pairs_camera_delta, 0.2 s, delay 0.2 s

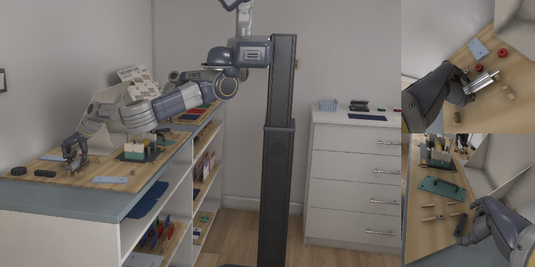R -189 -57 2058, 9 99 14, -79 16 -59, 59, tips 15 -4 124, 15 97 125, 6 44 74, -10 40 66, -21 39 60. L -471 110 1559, -1 96 27, 97 7 -22, 16, tips 15 -24 124, 15 -67 126, 6 -43 74, -10 -40 66, -22 -39 60. Base. Camera 569, 1 -96 -27

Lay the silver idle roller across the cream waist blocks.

R: position x=+0 y=+0 z=+0 grip=-1 thumb thumb_x=+0 thumb_y=+0 thumb_z=+0 index index_x=+0 index_y=-1 index_z=+0 middle middle_x=+0 middle_y=+0 middle_z=+0 ring ring_x=+0 ring_y=+0 ring_z=-1 little little_x=+0 little_y=+0 little_z=+0 | L: position x=+2 y=-7 z=+0 grip=-16 thumb thumb_x=+3 thumb_y=-35 thumb_z=-14 index index_x=+5 index_y=+32 index_z=-14 middle middle_x=+0 middle_y=+0 middle_z=-5 ring ring_x=+0 ring_y=+0 ring_z=-5 little little_x=+1 little_y=+0 little_z=-4 | base forward=+0 left=+0 turn_left=+0.0
